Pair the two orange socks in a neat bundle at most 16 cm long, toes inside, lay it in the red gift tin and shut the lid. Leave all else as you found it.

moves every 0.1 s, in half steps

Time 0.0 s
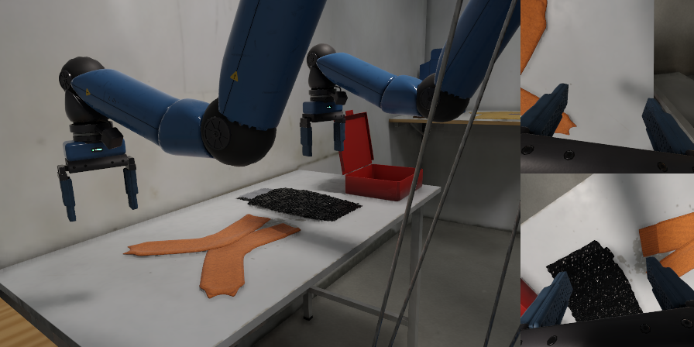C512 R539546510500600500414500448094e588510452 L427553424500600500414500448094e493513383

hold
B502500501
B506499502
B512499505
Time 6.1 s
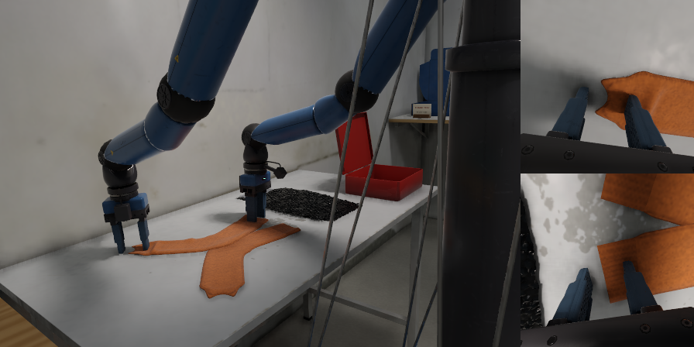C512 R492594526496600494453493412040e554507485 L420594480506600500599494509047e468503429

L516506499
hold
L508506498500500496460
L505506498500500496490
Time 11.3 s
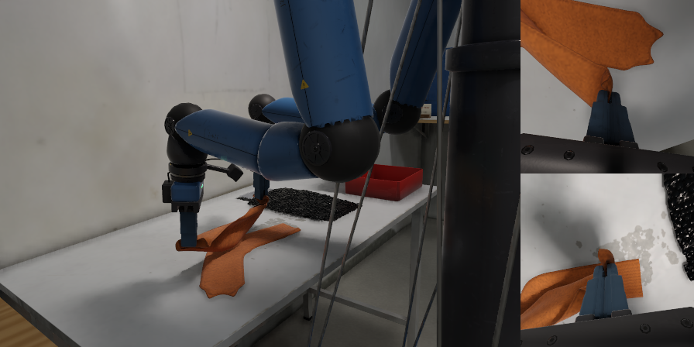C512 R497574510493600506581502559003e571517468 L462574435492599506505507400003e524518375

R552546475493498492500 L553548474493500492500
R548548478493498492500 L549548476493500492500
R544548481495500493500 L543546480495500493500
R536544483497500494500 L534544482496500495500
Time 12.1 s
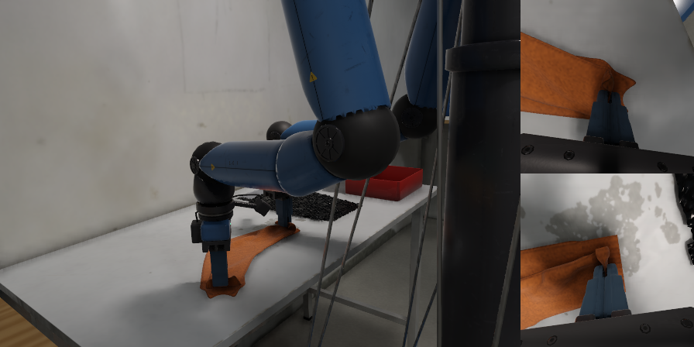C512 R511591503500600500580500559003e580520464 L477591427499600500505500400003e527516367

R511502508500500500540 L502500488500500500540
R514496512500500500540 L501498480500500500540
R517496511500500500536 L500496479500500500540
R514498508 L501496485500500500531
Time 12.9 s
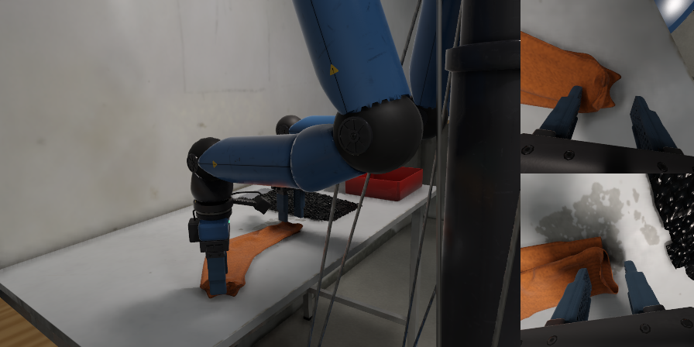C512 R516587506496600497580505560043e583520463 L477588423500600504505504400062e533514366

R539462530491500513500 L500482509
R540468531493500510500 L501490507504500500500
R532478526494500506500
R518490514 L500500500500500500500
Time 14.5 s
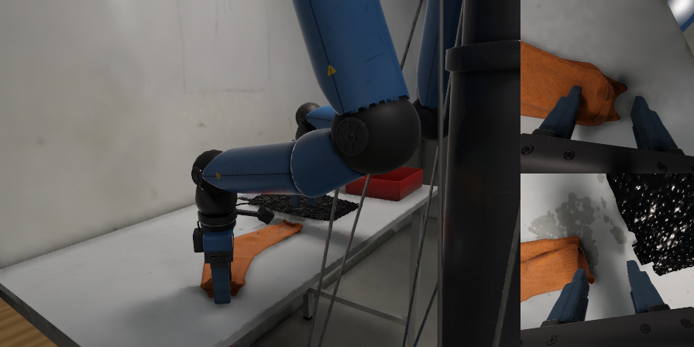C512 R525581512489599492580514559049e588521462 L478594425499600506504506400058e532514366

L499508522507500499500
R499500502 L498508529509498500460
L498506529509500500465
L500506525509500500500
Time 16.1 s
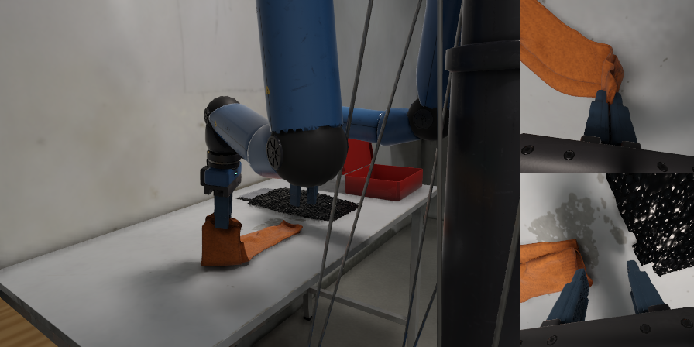C512 R525581513489599492580514559049e588521462 L477571456490599508474505403006e514520376

L509484598499534506500
L523500594497536501500
L542518583495536497500
L556536573493536496500
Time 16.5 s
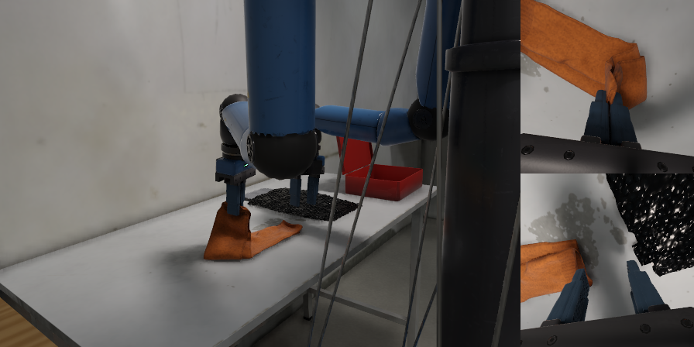C512 R525581513489599492580514559049e588521462 L484573476492599506449501414006e507521393

L556546561494532494500
L548548550493526492500
L540550539493520492500
L531548532495514493500
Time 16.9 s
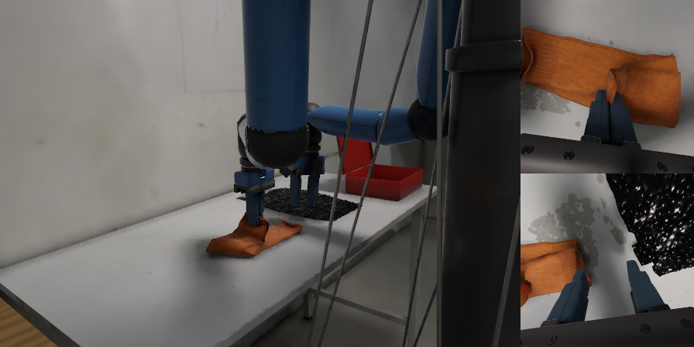C512 R525581513489599492580514559049e588521462 L493583486497600502435499424006e506520406

L522536523497508494500
L517524516497506496528
L512510511
L511500508
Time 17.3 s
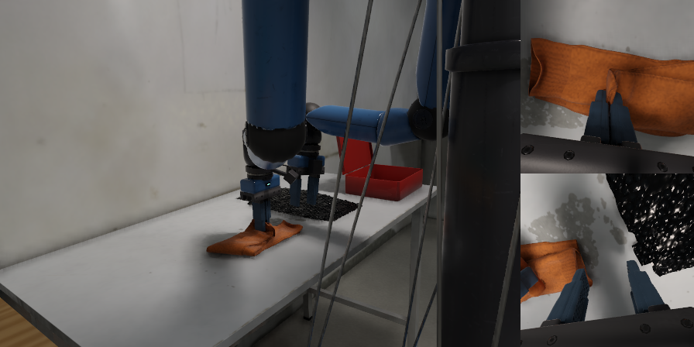C512 R525581513489599492580514559049e588521462 L497589491499600500431499427010e505519412

L512498507
L511498506
L506498506
hold
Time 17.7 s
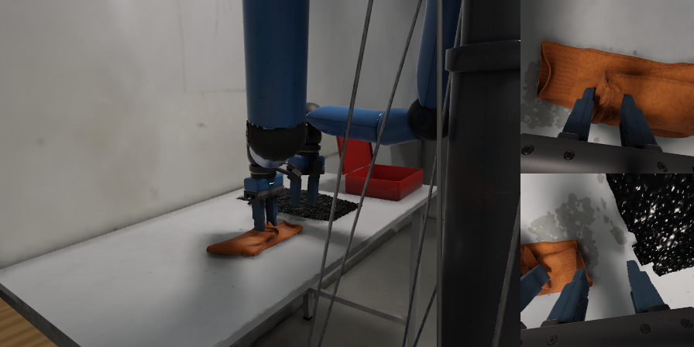C512 R525581513489599492580514559049e588521462 L499588492499600500431499427034e506518413

hold
hold
hold
hold
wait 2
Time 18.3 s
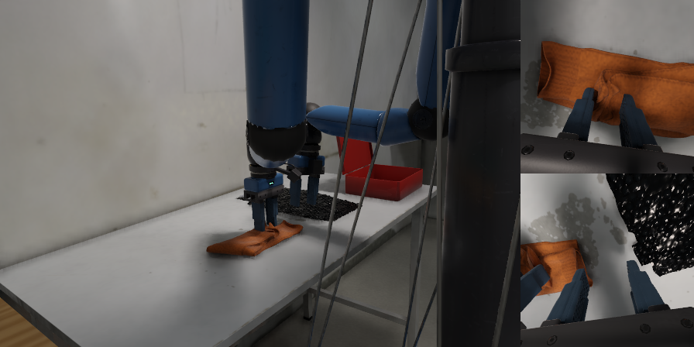C512 R525581513489599492580514559049e588521462 L499588492500600500431499427034e506518413

L500486500
L497470496500500500519
L488458484
R498500499 L474452468502498501532
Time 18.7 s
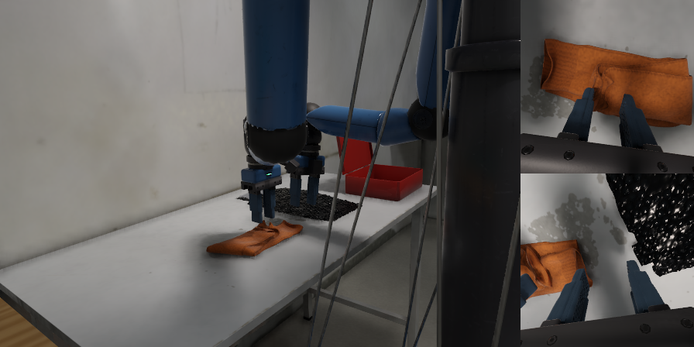C512 R525581513489599491580514559049e588521462 L497581490499600500431500427034e506519411

R487504491501500498500 L455458444502494501500
R475510480504500497500 L438470424502494501539
R463516471505500496500 L430484415503494504500
R458522469506500494500 L427494411503494504519
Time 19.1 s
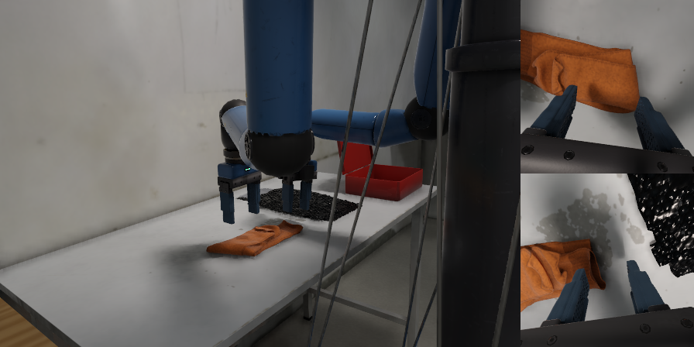C512 R518584508492600494580510559049e586521462 L483575473498600503435501424080e506521397

R464530474505500496500 L427500411501494503500
R474536481502500496500 L426504413501494503507
R487538491 L426504413503494504500
R497536496 L426504413502494505506
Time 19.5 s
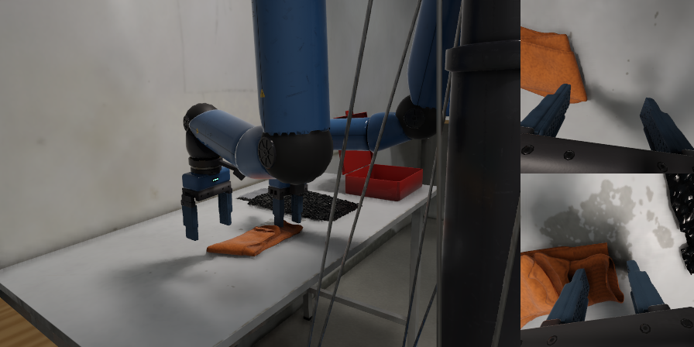C512 R513591505495600496580507559049e582520463 L469575456497600505438502422088e511521385

R500526500 L429504412500494504500
R500516500500500500460 L431504416501494503500
R496508495499500502460 L446504435501496503500
R490508493497500505460 L463504460501498503500
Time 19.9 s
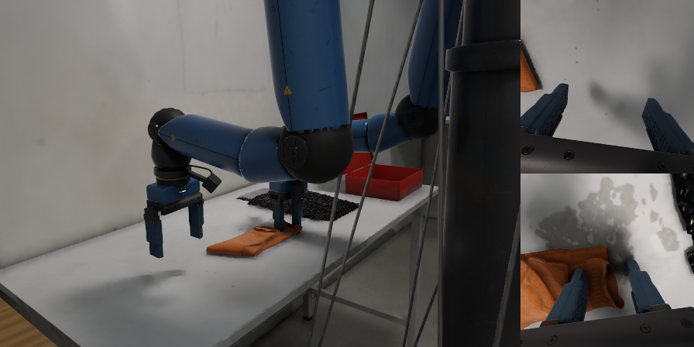C512 R513594504494600496580507559050e582520464 L455576439495600506441502420094e517520382

R484508487494500506460 L481502481499498502500
R480510483494500508460 L494502494
R484508487496500507490
R493510492498500504494
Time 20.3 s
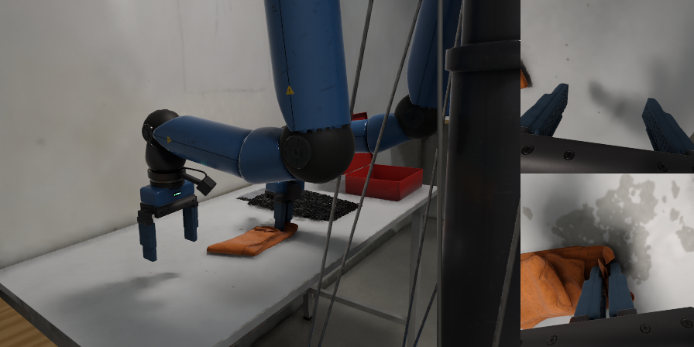C512 R509594502489599493580513559011e582520464 L453576436495600506441502419094e518520382

R497510494497500501495
R500510496498500499495 L499500502
hold
R503510499501500498494
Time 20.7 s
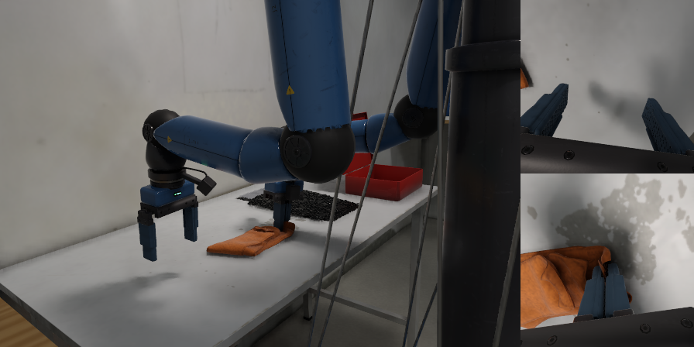C512 R508594502488599492579514559006e581520464 L453576436494600506441501419094e518520382

R505510498
hold
R504510500498500499500
hold
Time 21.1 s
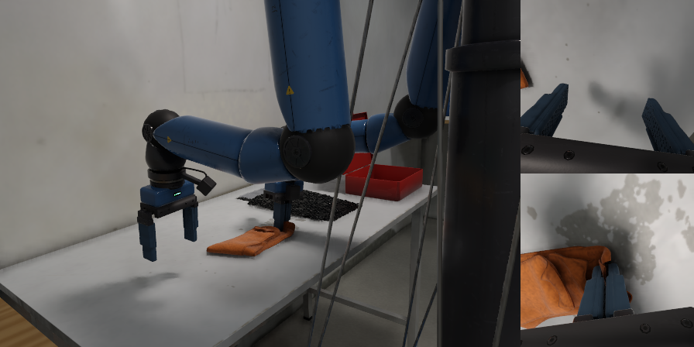C512 R509594502488599492580515559006e581520464 L453576436494600506441501419094e518520382

hold
R500496496504500497500
R493478492507500495500
R481452485512498495500
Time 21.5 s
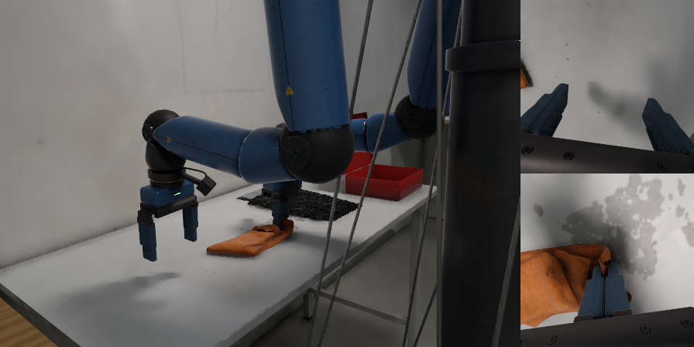C512 R507590500490599495580511559005e581520463 L453576436494600506441501419094e518520382

R472430481516496495500
R464428474515496497500
R457434470513496498500
R449448464509496500500
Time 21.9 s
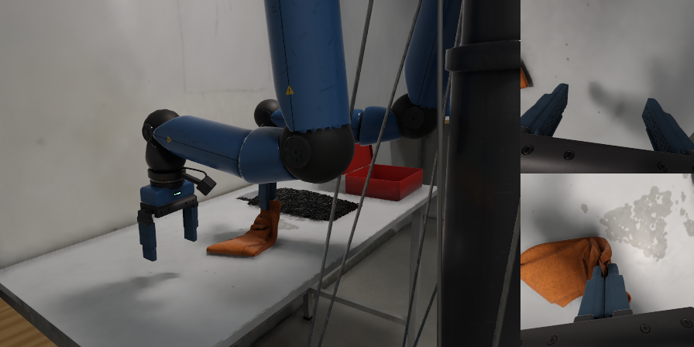C512 R499575494492599506578502563005e579520462 L453576436494600506441501419094e518520382

R441464457505496503500
R439480452502494501500
R440494450500494500500
R443514449497494496500
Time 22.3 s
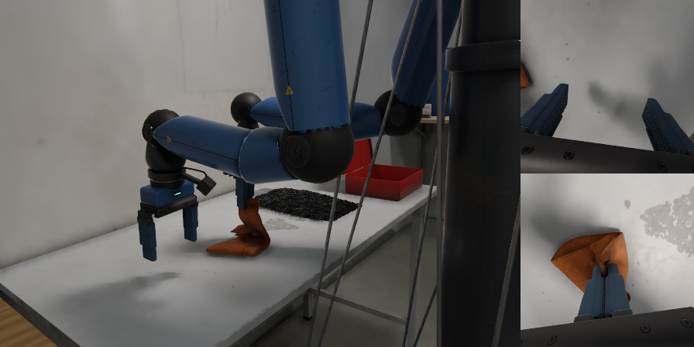C512 R485572483492599508575501566005e570518462 L453576436494600506441501419094e518520382

R448532452496494495500
R458544460493496492500
R467552469490496490500
R477552479488496496500
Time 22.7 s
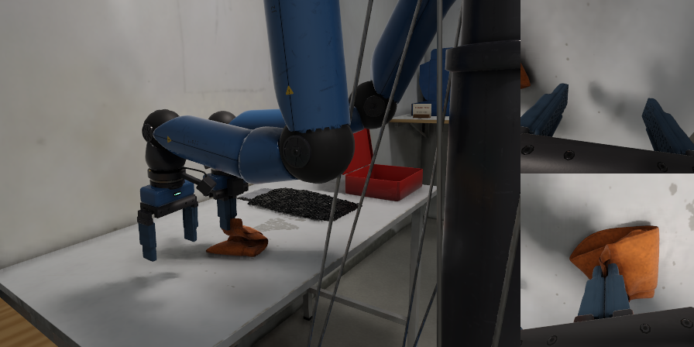C512 R476583475498600501573500568005e557513462 L453576436494600506441501419094e518520382

R486546488490498502500
R496532495492500502500
R499520497496500503532
R494510494498500504500
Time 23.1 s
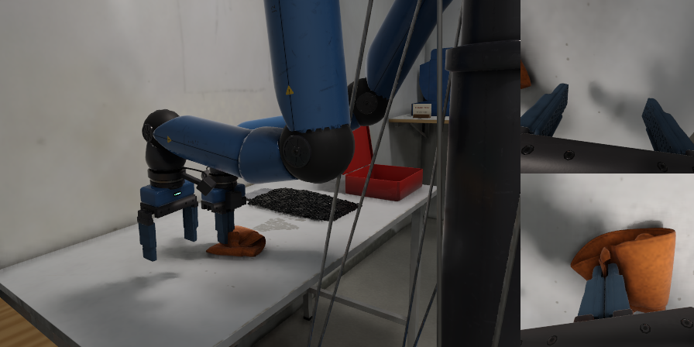C512 R475589474497600497573504569005e553511463 L453576436494600506441501419094e518520382

R491502491
R488500489
R486500488
R493500492
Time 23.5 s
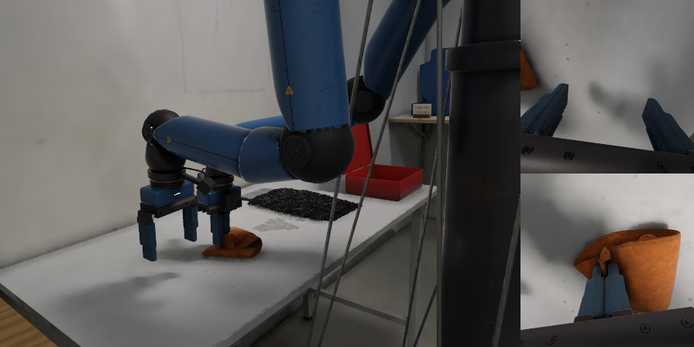C512 R472589471496600496573505568005e551510462 L453576436494600506441501419094e518520382

hold
hold
hold
hold
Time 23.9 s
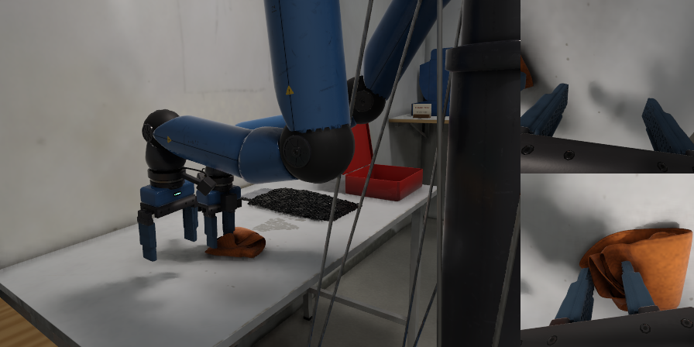C512 R472589471496600496573505568037e551510462 L453576436494600506441501419094e518520382

hold
R500476500
R500450500
R500444500
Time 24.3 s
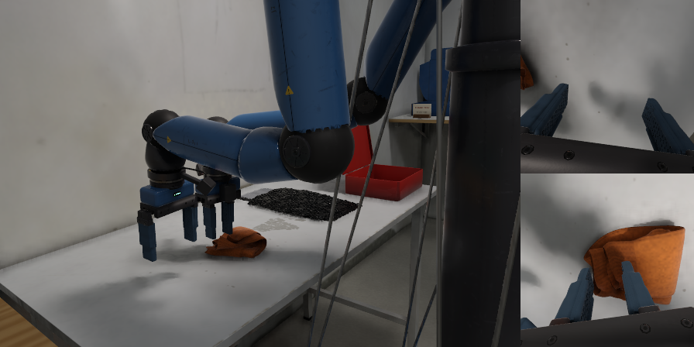C512 R472582471496600497573505568037e553511462 L453576436494600506441501419094e518520382

R500450500500502500506
R500468500500514500500
R502488501498530499512
R504498502499550497500
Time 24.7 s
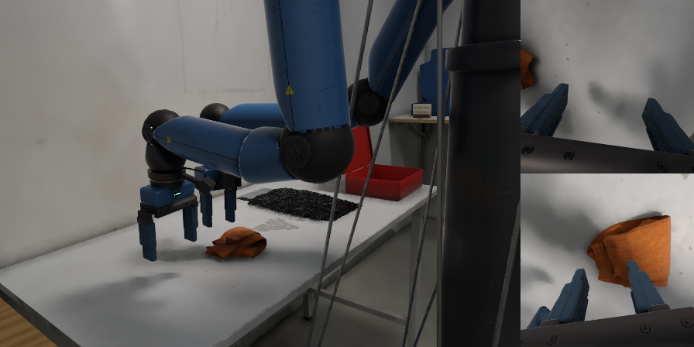C512 R472577471495600497580506560050e554512462 L453576436494600506441501419094e518520382

R505498503498566499506
R505498503498574499500
R507498504498578499507
R507498504498580499500
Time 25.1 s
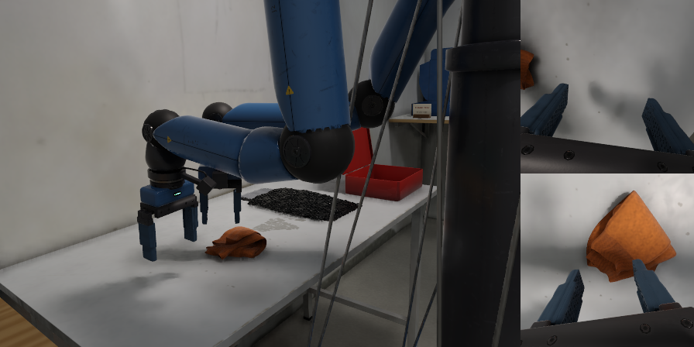C512 R474576472495600498600505500063e556513461 L453576436494600506441501419094e518520382

R505498503498580499506
R505498503498578499500
R507498504498578499505
R507498504497578501500
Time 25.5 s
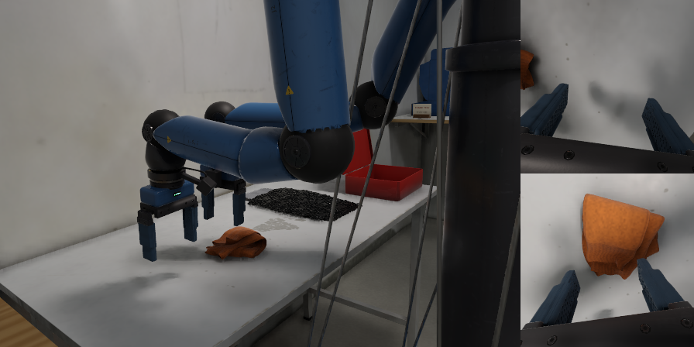C512 R475576473495600500582504443074e557513461 L453576436494600506441501419094e518520382

R505498503497578501505
R505498503496580500500
R505496503495580502506
R507498504496578503500
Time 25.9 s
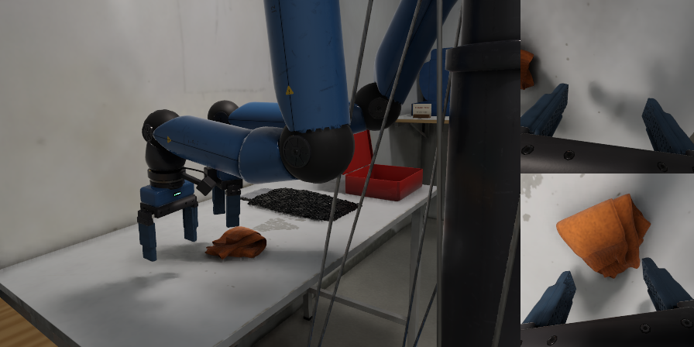C512 R476575473494600500541503409084e559514461 L453576436494600506441501419094e518520382

R507498504497578501505
R505498503497578501500
R505498503497578501505
R507498504496578503500
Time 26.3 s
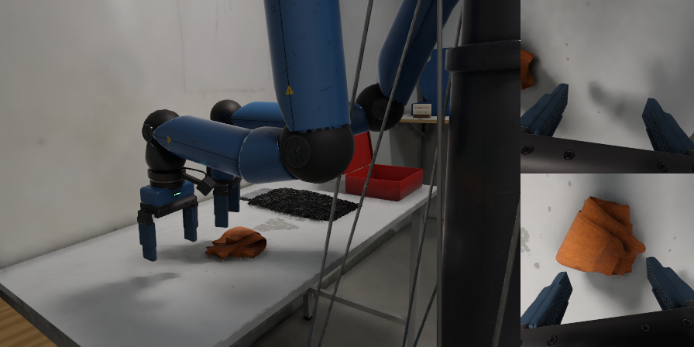C512 R477575474494600502481501402094e560515461 L453576436494600506441501419094e518520382

R507496504496578503500
R504496505496580503500
R504498505496580503500
R505498503496578503500
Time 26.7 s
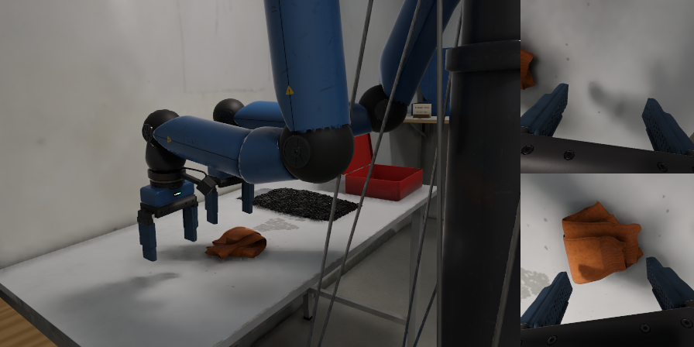C512 R479574475493600503423497437094e562515461 L453576436494600506441501419094e518520382

R505498503495578504500
R505498503497578505500
R507498504495578504500
R507498504495578504500
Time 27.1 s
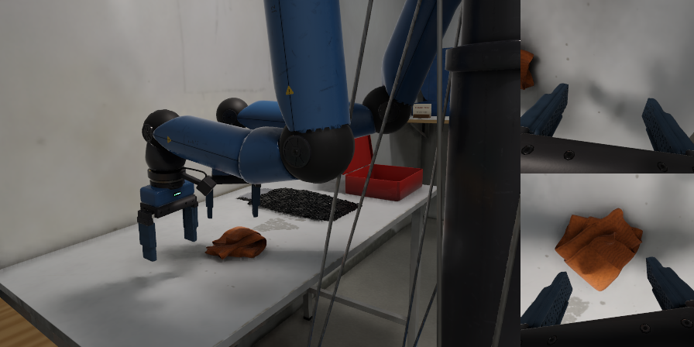C512 R480574476492600505401493492094e564516461 L453576436494600506441501419094e518520382

R505498503495578504500
R505496503497576505500
R505496503497572505500
R505498503496556503500
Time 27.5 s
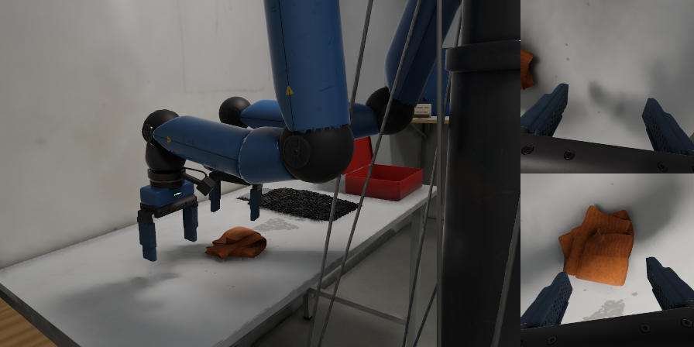C512 R481573477492599506412490547094e565516460 L453576436494600506441501419094e518520382

R504500502497538501500
R502500501499520502500
hold
hold
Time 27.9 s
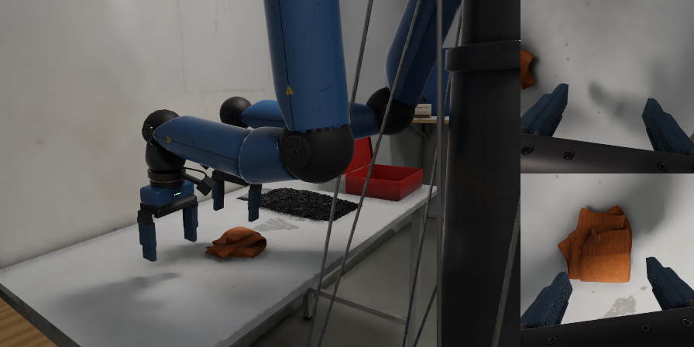C512 R482573477492599507419490558094e565516460 L453576436494600506441501419094e518520382

R499508497497508496500
R497520494493518492500
R495528493491524491500
R495536493490528493500
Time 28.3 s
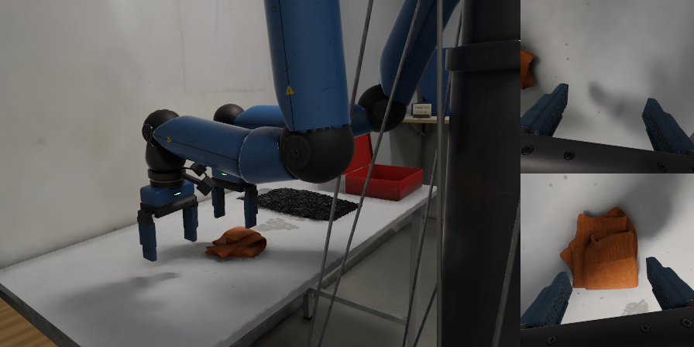C512 R481579476498600502428497569094e561515461 L453576436494600506441501419094e518520382

R498550495494518494500
R499558497497508496500
R501554498
R500544500
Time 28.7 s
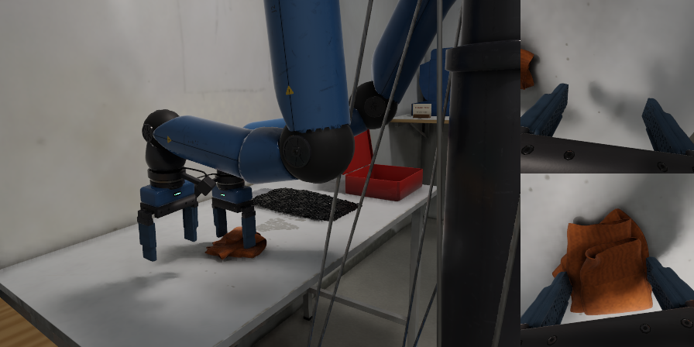C512 R481591475501600500433501574094e557513462 L453576436494600506441501419094e518520382

R500532500
R500518500
R501510498
R501510498501500503490
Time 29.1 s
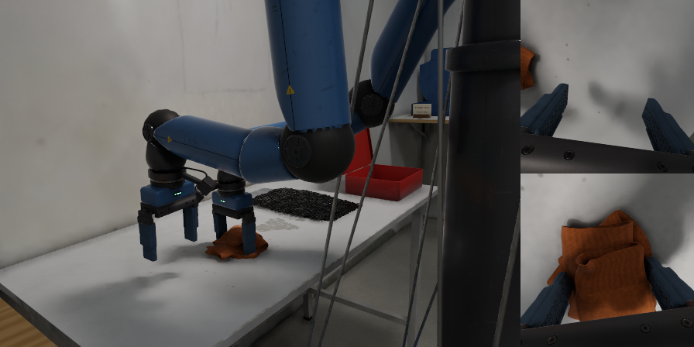C512 R481593475501600499433501574094e556512462 L453576436494600506441501419094e518520382

R502510501501500503490
R502510501502500501490
R502510501504500502490
R500510500504500502490
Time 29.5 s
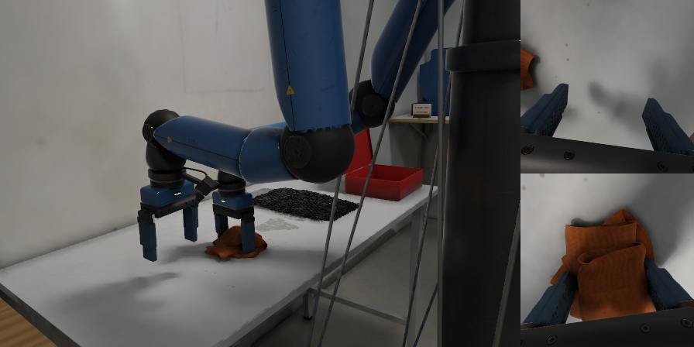C512 R481593475501600499432501574084e556513462 L453576436494600506441501419094e518520382

R500510500504500502490
R499510502504500502490
hold
R501510503504500502490
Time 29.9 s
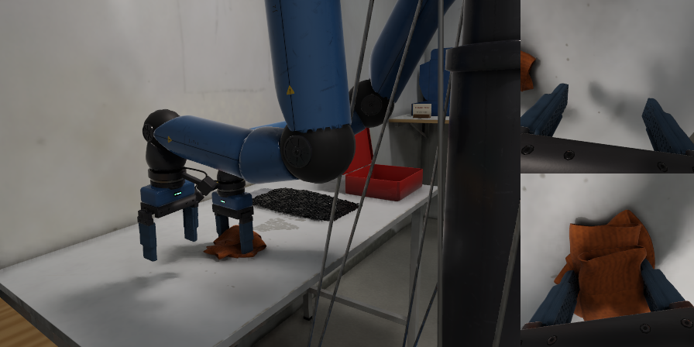C512 R481593475501600499432502574068e555512462 L453576436494600506441501419094e518520382

R501510503504500502490
R501510503504500502490
R501510503504500502490
R501510503504500502490
hold
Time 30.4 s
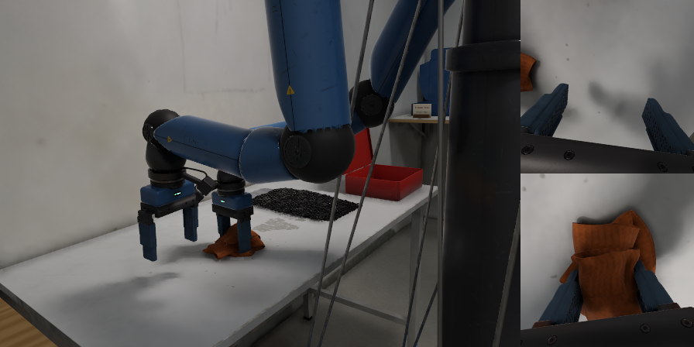C512 R481593475501600499432501574056e555512462 L453576436494600506441501419094e518520382

R501510503504500502490
R504510502504500502490
R504510502502500501490
R501510503502500501490
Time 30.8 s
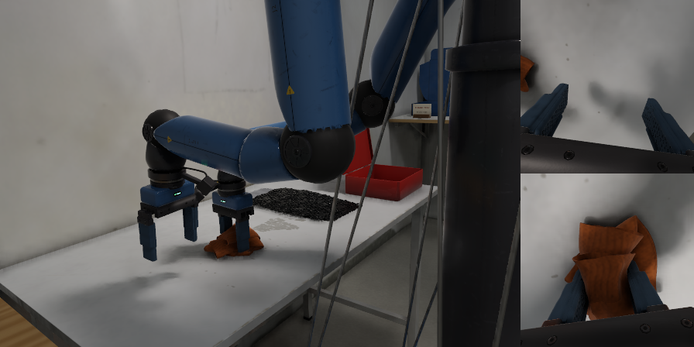C512 R481593475501600499432502574047e556513462 L453576436494600506441501419094e518520382

R501510503504500502490
R501510503504500502490
R501510503502500501490
R501510503502500501490
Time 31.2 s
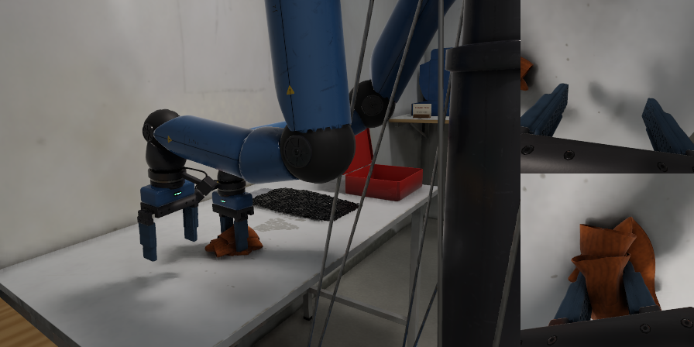C512 R481593475501600499432501574033e556513462 L453576436494600506441501419094e518520382

R501510503502500501490
R502510501502500501490
R502510501502500501490
R501510503503500499490
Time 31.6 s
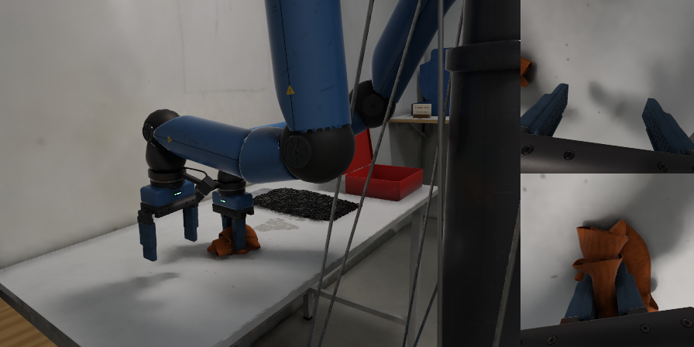C512 R481593475500600499432501574020e556513462 L453576436494600506441501419094e518520382

R501510503503500499490
R502512501502500501490
R504512502502500501490
R504512502502500501491
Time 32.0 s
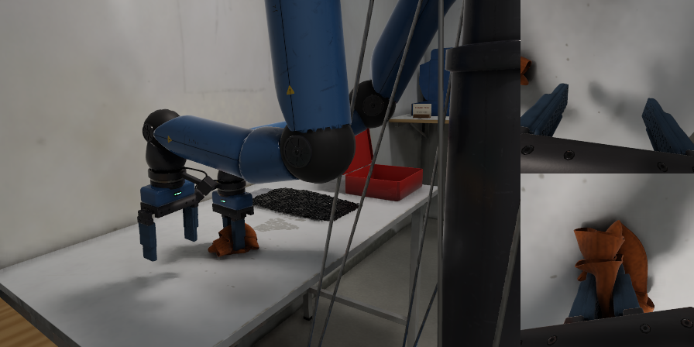C512 R480593475500600500433500574018e556513462 L453576436494600506441501419094e518520382

R502512501500500500491
R502512501500500500491
hold
hold
R508496506503498499500
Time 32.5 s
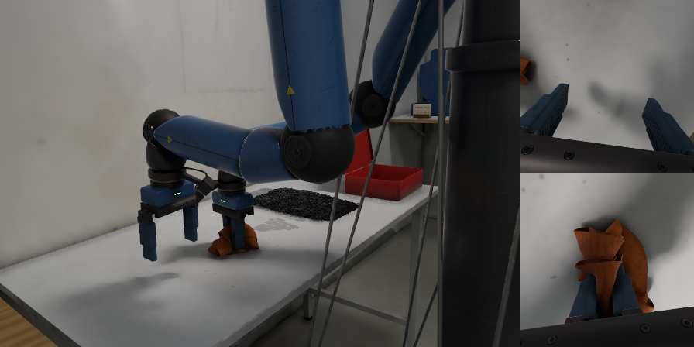C512 R480593475500600499433500574017e556513462 L453576436494600506441501419094e518520382

R514478512
R526454523504498502500
R542434536503498504500
R561430551503498504500
